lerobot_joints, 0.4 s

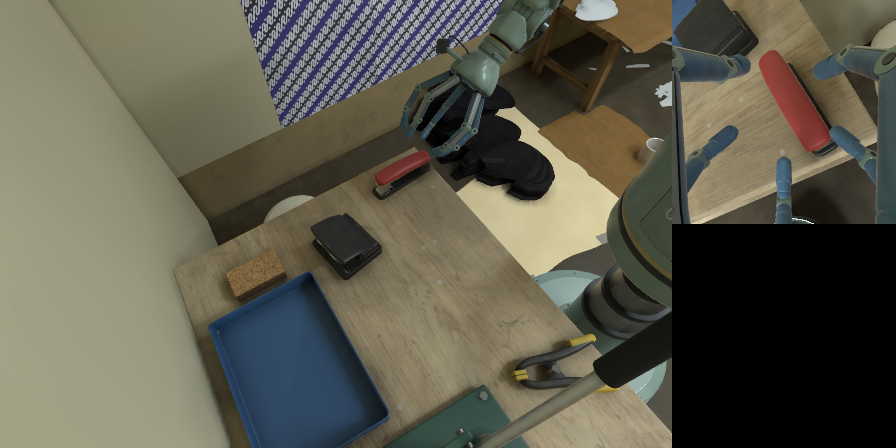R joints 87 24 3 22 70 17 22, 306 -433 100, 76 5 -64, -64 -4 -77, 91, tips 0 -55 191, 47 -15 191, 29 40 191, -29 40 191, -48 -15 191. Torso joints 261. Camera 681 66 774, -15 -52 -84, -88 47 -13
{"j1.pos": 86.8, "j2.pos": 24.2, "j3.pos": 2.7, "j4.pos": 22.4, "j5.pos": 69.6, "j6.pos": 17.5, "j7.pos": 22.4, "grip.pos": 50, "thumb_x.pos": 0.0, "thumb_y.pos": -54.6, "thumb_z.pos": 191.5, "index_x.pos": 47.1, "index_y.pos": -15.3, "index_z.pos": 191.2, "middle_x.pos": 29.3, "middle_y.pos": 40.4, "middle_z.pos": 190.7, "ring_x.pos": -29.3, "ring_y.pos": 40.4, "ring_z.pos": 190.7, "little_x.pos": -47.5, "little_y.pos": -15.4, "little_z.pos": 191.2, "t1.pos": 261.4}

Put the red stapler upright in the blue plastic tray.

{"j1.pos": 85.4, "j2.pos": 25.0, "j3.pos": 2.6, "j4.pos": 21.8, "j5.pos": 70.2, "j6.pos": 17.5, "j7.pos": 22.8, "grip.pos": 54, "thumb_x.pos": 0.0, "thumb_y.pos": -55.0, "thumb_z.pos": 191.8, "index_x.pos": 52.0, "index_y.pos": -17.0, "index_z.pos": 191.3, "middle_x.pos": 32.5, "middle_y.pos": 44.4, "middle_z.pos": 191.3, "ring_x.pos": -32.5, "ring_y.pos": 44.4, "ring_z.pos": 191.3, "little_x.pos": -52.4, "little_y.pos": -17.1, "little_z.pos": 191.3, "t1.pos": 261.4}
